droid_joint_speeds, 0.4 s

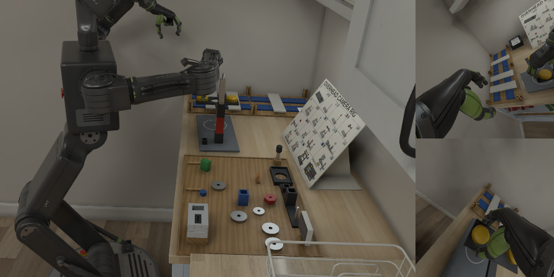R joints 95 0 -94 72 102 -51 -9, 478 176 1031, -1 -1 -100, 21 98 -1, 61, tips 15 8 124, 24 84 126, 6 84 125, -10 41 62, -21 39 56. L joints 109 86 -60 123 87 -95 39, 373 378 1247, 17 2 -99, -98 -8 -17, 60, tips 15 -10 124, 24 -84 126, 6 -85 126, -10 -40 66, -21 -39 59. Torso joints 452. Base. Camera 5 -1378 1667, 28 84 -46, 96 -28 5

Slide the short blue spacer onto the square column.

[0.23, 0.46, -0.04, 0.71, -0.07, 0.05, 0.51, 0.47, 0.000, 0.014, 0.000, 0.000, -0.012, 0.000, 0.000, -0.012, 0.000, 0.000, -0.002, 0.012, -0.001, 0.003, 0.004, 0.00, -0.01, 0.00, 0.00, 0.00, -0.01, 0.01, 0.38, 0.000, 0.000, 0.000, 0.000, 0.000, 0.000, 0.000, 0.000, 0.000, 0.000, 0.000, 0.000, 0.000, 0.000, 0.000, -0.001, 0.000, 0.000, 0.000]
